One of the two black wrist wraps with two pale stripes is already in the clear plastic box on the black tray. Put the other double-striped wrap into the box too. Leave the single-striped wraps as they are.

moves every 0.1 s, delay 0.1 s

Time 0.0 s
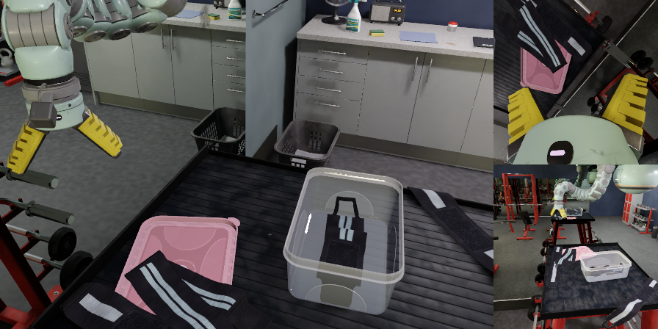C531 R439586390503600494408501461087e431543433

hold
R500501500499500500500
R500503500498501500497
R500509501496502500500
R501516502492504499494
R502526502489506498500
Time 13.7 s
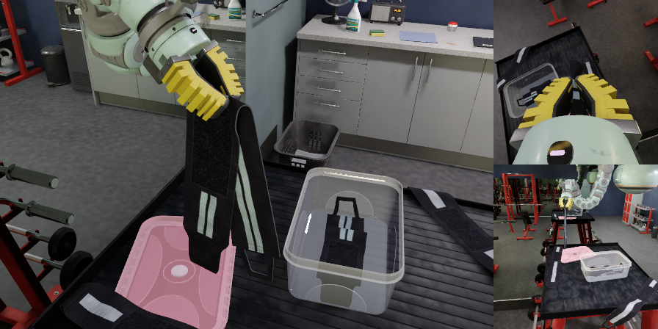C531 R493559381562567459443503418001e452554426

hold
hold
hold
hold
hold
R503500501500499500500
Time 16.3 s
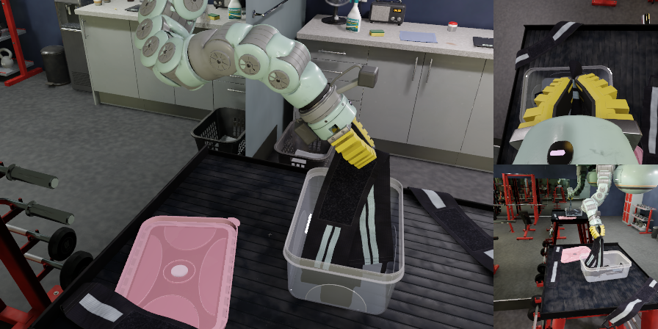C531 R548596411567573490485501401001e477567434

R509551518500503505500e521525534
R509549520500503505500
R509545523501502505500
R508541524501502505500e516513525
R507535525500502505500e517510525
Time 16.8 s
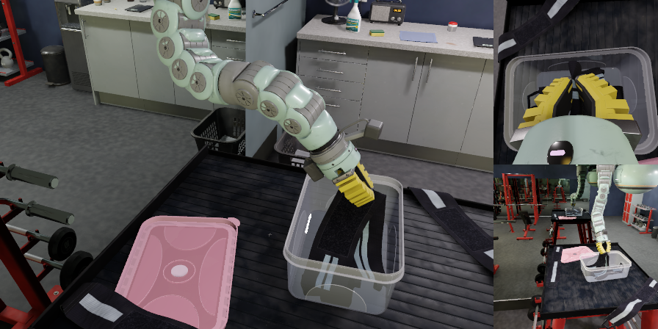C531 R553621421561578489481501402001e486578449

R506530524500501505500e516507524
R505527522501500504500e514505520
R505521518501501503500e511504514
R503517516501501503533
R502511510500500502500
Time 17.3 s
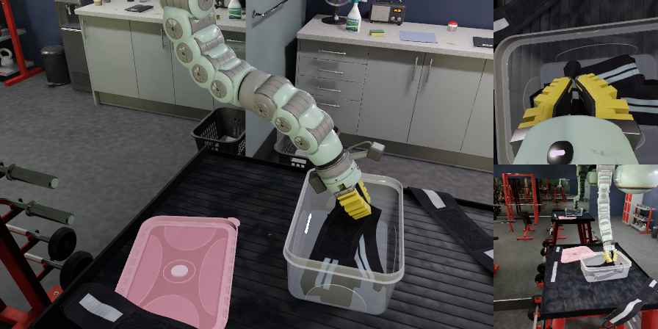C531 R556637433555583489479500402001e494582460

R502506505
R501503502
hold
hold
hold
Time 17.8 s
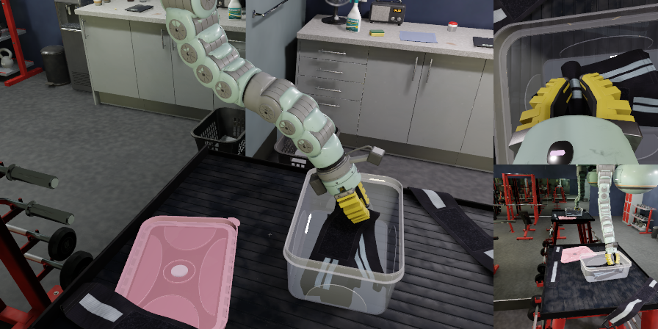C531 R557640436553584488479500402018e495583462

hold
hold
hold
R499496500
R498490500500500500504
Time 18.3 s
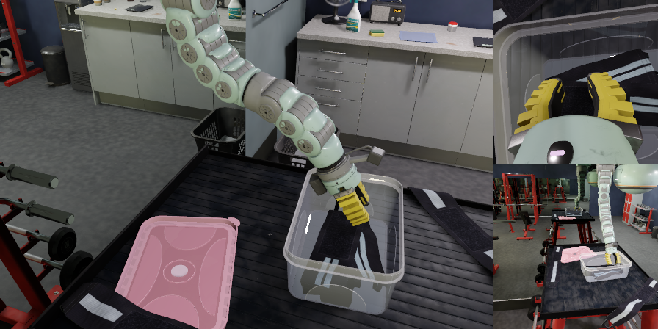C531 R557640436553584489479500402035e495583462

R497479501e498494510
R496469501500500500515e500491515
R493463500500500499500
R491459498499500497529
R488458499499500495500
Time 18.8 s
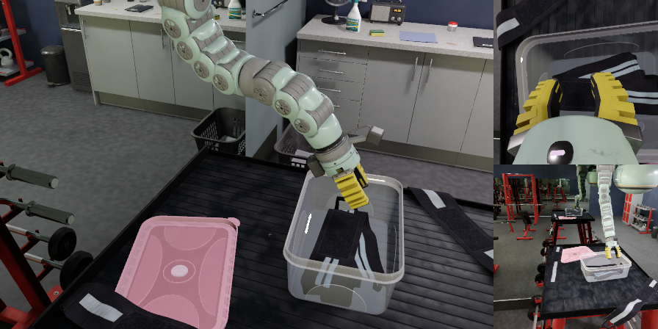C531 R555628436554583489479500402046e494580467

R486458498499500494528
R486460498499500494500e484491505
R487464499499500494516
R491474499499500495500
R494485499499500497500
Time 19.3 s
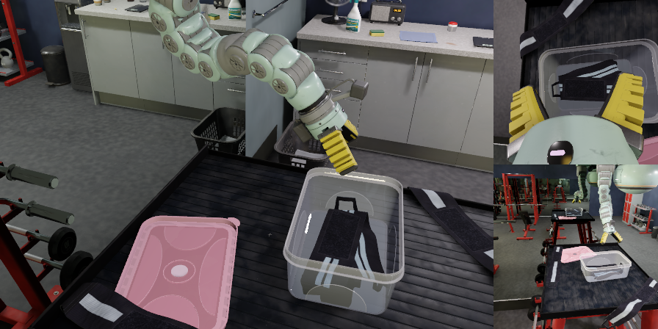C531 R548607436562577487479500402086e487574471

R498493499
hold
R501499500
hold
hold
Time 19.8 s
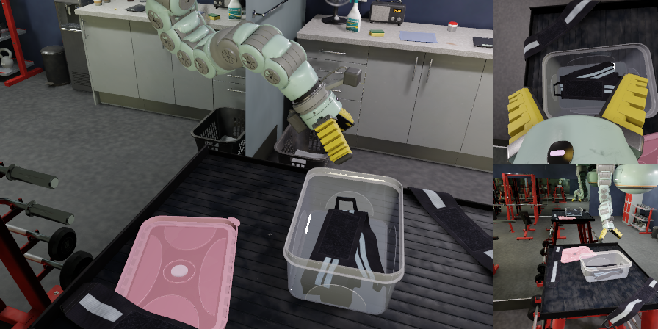C531 R546603436564576486479500402087e485573471

hold
hold
hold
hold
hold
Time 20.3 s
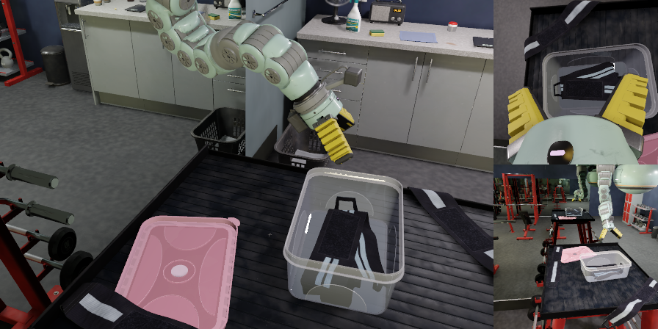C531 R546603436564576486479500402087e486573471

done
